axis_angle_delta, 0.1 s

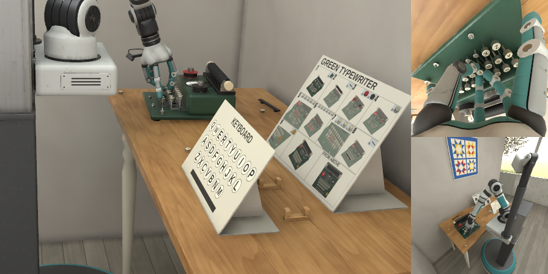R 378 294 70, 34 -3 -94, 94 -5 34, 12, tips 0 -13 146, 101 -33 139, 9 12 146, -8 11 146, -104 -34 137. Base. Camera -42 -1616 580, 27 91 -33, 96 -26 7

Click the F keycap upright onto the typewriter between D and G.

position: 0.0 0.0 -0.4; rotation: 0.30 -0.22 0.93 0.3; gripper: 0.0; thumb: 0.0 0.4 -0.2; index: 0.0 0.0 0.0; middle: -0.1 -0.3 -0.1; ring: 0.2 -0.2 -0.1; little: -0.1 0.0 -0.2
base: 0.0 0.0 0.0
